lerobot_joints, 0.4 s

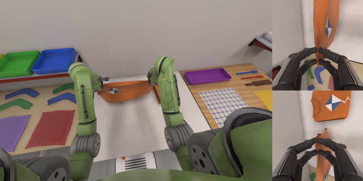R joints -2 -32 93 63 138 120 -39, 543 -184 1075, 45 0 -89, -89 0 -45, 0, tips 19 -9 144, 18 7 143, -18 9 144, -18 -8 144. L joints -4 -18 69 82 49 -135 53, 545 176 1076, 45 0 -89, -89 0 -45, 1, tips 18 8 144, 18 -8 144, -18 -9 144, -18 8 144. Torso joints 768. Base. Head -8 55. Camera 105 -10 1604, 57 -8 -82, -14 -99 0
{"right_j1.pos": -2.4, "right_j2.pos": -32.1, "right_j3.pos": 92.6, "right_j4.pos": 63.4, "right_j5.pos": 137.9, "right_j6.pos": 119.9, "right_j7.pos": -38.7, "right_grip.pos": 0, "right_thumb_x.pos": 18.8, "right_thumb_y.pos": -9.0, "right_thumb_z.pos": 143.8, "right_index_x.pos": 18.4, "right_index_y.pos": 6.7, "right_index_z.pos": 143.0, "right_middle_x.pos": -18.4, "right_middle_y.pos": 8.6, "right_middle_z.pos": 143.7, "right_ring_x.pos": -18.4, "right_ring_y.pos": -7.5, "right_ring_z.pos": 143.6, "left_j1.pos": -3.5, "left_j2.pos": -17.7, "left_j3.pos": 69.5, "left_j4.pos": 81.5, "left_j5.pos": 49.0, "left_j6.pos": -135.3, "left_j7.pos": 53.2, "left_grip.pos": 1, "left_thumb_x.pos": 18.3, "left_thumb_y.pos": 8.5, "left_thumb_z.pos": 144.1, "left_index_x.pos": 18.4, "left_index_y.pos": -8.3, "left_index_z.pos": 144.3, "left_middle_x.pos": -18.4, "left_middle_y.pos": -8.6, "left_middle_z.pos": 144.3, "left_ring_x.pos": -18.4, "left_ring_y.pos": 8.3, "left_ring_z.pos": 143.8, "t1.pos": 768.3, "forward.pos": 0.0, "left.pos": 0.0, "turn_left.pos": 0.0, "pan.pos": -8.1, "tilt.pos": 55.0}

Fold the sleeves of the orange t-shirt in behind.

{"right_j1.pos": -2.8, "right_j2.pos": -42.8, "right_j3.pos": 88.8, "right_j4.pos": 75.1, "right_j5.pos": 140.5, "right_j6.pos": 114.6, "right_j7.pos": -35.4, "right_grip.pos": 0, "right_thumb_x.pos": 18.8, "right_thumb_y.pos": 11.8, "right_thumb_z.pos": 131.9, "right_index_x.pos": 18.4, "right_index_y.pos": -22.7, "right_index_z.pos": 124.3, "right_middle_x.pos": -18.4, "right_middle_y.pos": -22.8, "right_middle_z.pos": 123.9, "right_ring_x.pos": -18.4, "right_ring_y.pos": 23.6, "right_ring_z.pos": 123.5, "left_j1.pos": -3.8, "left_j2.pos": -26.5, "left_j3.pos": 65.4, "left_j4.pos": 91.7, "left_j5.pos": 45.0, "left_j6.pos": -129.3, "left_j7.pos": 49.7, "left_grip.pos": 0, "left_thumb_x.pos": 18.3, "left_thumb_y.pos": -13.0, "left_thumb_z.pos": 131.2, "left_index_x.pos": 18.4, "left_index_y.pos": 23.3, "left_index_z.pos": 123.7, "left_middle_x.pos": -18.4, "left_middle_y.pos": 23.7, "left_middle_z.pos": 123.9, "left_ring_x.pos": -18.4, "left_ring_y.pos": -23.3, "left_ring_z.pos": 123.8, "t1.pos": 768.4, "forward.pos": 0.0, "left.pos": 0.0, "turn_left.pos": 0.0, "pan.pos": -8.1, "tilt.pos": 55.0}
